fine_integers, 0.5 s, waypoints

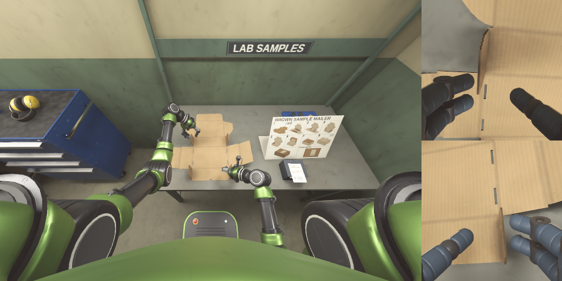R 398 -119 110, 53 10 -84, 2 -99 -10, 36, tips 0 -27 145, 12 26 146, -12 26 146. L 624 124 113, -6 -9 -99, 2 -100 8, 35, tips 0 27 146, 12 -26 147, -12 -25 147. Base. Head 0 58. Camera 102 0 887, 53 0 -85, 0 -100 0
39805,-11863,11032,-29189,66,-8419,3578,0,-2702,14546,1151,2586,14638,-1152,2586,14627,62382,12432,11294,30548,227,-902,3526,0,2697,14556,1151,-2561,14657,-1152,-2517,14668,0,0,0,-9,10121

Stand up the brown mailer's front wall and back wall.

39636,-12440,10979,-29101,136,-9157,3632,0,-2715,14503,1152,2593,14646,-1151,2645,14634,63796,12922,11363,30414,233,-1081,3641,0,2761,14598,1151,-2620,14668,-1151,-2577,14679,-2,-4,1,-2,10122
